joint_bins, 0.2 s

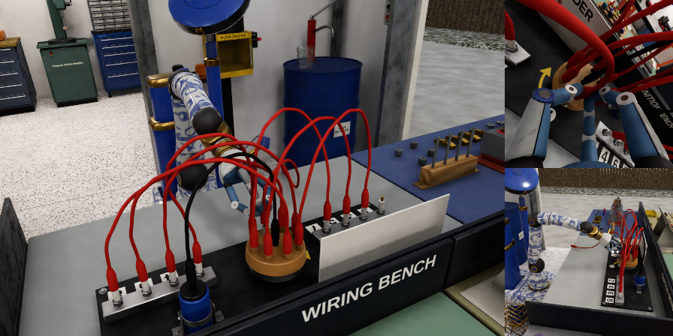R joints -5 0 -10 99 29 28 44, 628 5 146, 82 15 -55, 29 -94 17, 9, tips 0 -18 146, 4 7 142, -9 6 144. Torso joints 267. Base. Camera 1258 -283 592, -82 36 -45, 42 91 -4

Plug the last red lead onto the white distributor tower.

128 128 128 131 131 125 124 13 128 128 128 128 128 129 129 128 128 128 128 128 128
